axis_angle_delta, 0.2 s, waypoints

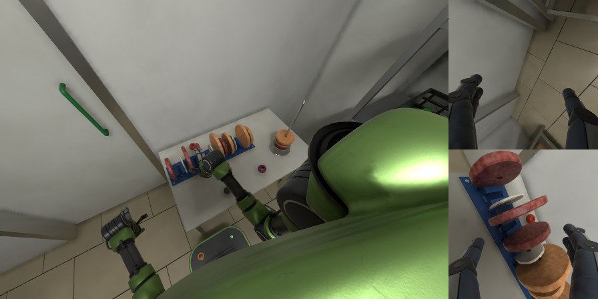R 526 -106 186, 78 8 -62, 61 -30 73, 126, tips 0 -74 145, 12 73 147, -12 73 147. L 448 327 43, 60 18 -78, -75 -21 -63, 126, tips 0 75 145, 12 -74 147, -12 -74 147. Base. Head -29 56. Camera 95 -34 922, 49 -27 -83, -48 -88 0

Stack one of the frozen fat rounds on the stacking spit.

right position: 0.3 6.2 -1.4; rotation: -0.88 0.29 0.37 11.6; thumb: 0.0 0.0 0.0; index: 0.0 -0.1 0.0; middle: 0.0 0.0 0.0
left position: 0.0 0.0 0.0
